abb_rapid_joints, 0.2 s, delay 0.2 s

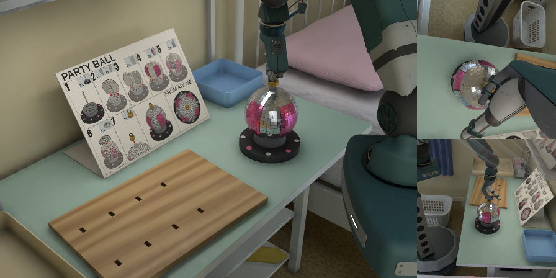R joints 68 38 93 49 -171, 255 -525 223, 14 -59 -80, -18 78 -60, 32, tips 15 -12 123, 19 37 110, 6 34 99. Torso joints 691. Base. Camera 351 734 833, 5 -84 -55, -100 -5 -1
MoveAbsJ [67.6,37.6,93.0,49.5,-170.6], vmax, fine, tool0;
g_MoveTo 32.4;
Set_thumb [15.4,-12.3,123.0];
Set_index [19.5,36.6,110.4];
Set_middle [5.7,33.7,98.6];
Set_torso [690.8];
Set_base [0.0,0.0,0.0];

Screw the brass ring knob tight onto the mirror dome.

MoveAbsJ [67.5,37.9,93.1,49.1,-169.7], vmax, fine, tool0;
g_MoveTo 40.1;
Set_thumb [15.4,-11.9,122.9];
Set_index [21.0,44.3,116.6];
Set_middle [4.7,40.4,104.3];
